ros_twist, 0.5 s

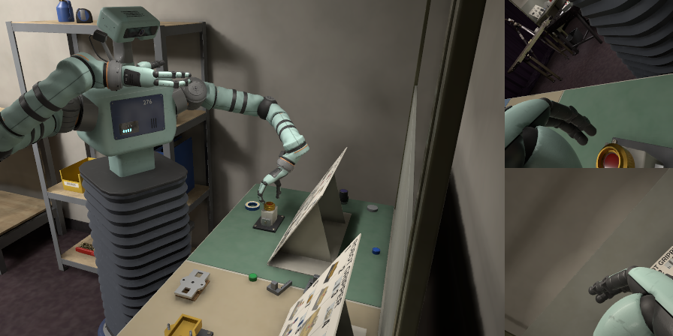R 493 -91 1446, -10 99 5, 97 10 -22, 81, tips 13 -10 103, 18 89 104, 3 90 105. L 401 310 952, 0 0 -100, 15 99 0, 52, tips 13 -7 105, 20 -71 105, 5 -71 105. Base. Camera 1325 -565 1589, -70 60 -38, 65 76 0

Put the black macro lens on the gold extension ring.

right_twist: {linear: {x: 0.000, y: 0.001, z: 0.000}, angular: {x: 0.00, y: 0.00, z: 0.00}}
right_gripper: {position: 0.081}
right_thumb: {thumb_x: 0.000, thumb_y: 0.000, thumb_z: 0.000}
right_index: {index_x: 0.000, index_y: 0.000, index_z: 0.000}
right_middle: {middle_x: 0.000, middle_y: 0.000, middle_z: 0.000}
left_twist: {linear: {x: 0.065, y: 0.113, z: 0.182}, angular: {x: 0.02, y: 0.02, z: 0.97}}
left_gripper: {position: 0.053}
left_thumb: {thumb_x: 0.000, thumb_y: 0.000, thumb_z: 0.000}
left_index: {index_x: 0.000, index_y: 0.000, index_z: 0.000}
left_middle: {middle_x: 0.000, middle_y: 0.000, middle_z: 0.000}
cmd_vel: {linear: {x: 0.000, y: 0.000}, angular: {z: 0.000}}
